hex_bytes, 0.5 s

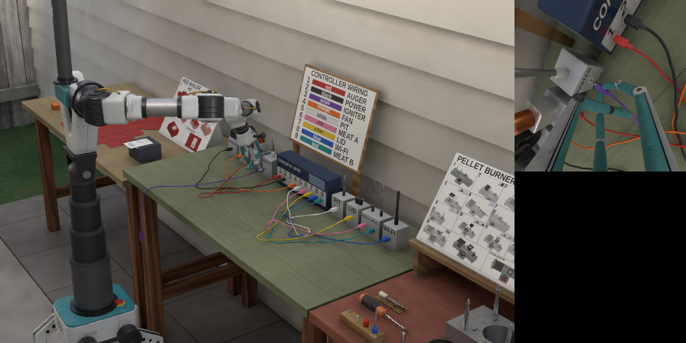R 8 1280 2996, 35 91 23, -75 42 -51, 38, tips 0 53 154, 9 5 201, -11 6 201. Base. Camera 1330, 0 40 92, 100 0 0

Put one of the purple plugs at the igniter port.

80A7748417FD80A81BDEF800800800800800800800800800800800800
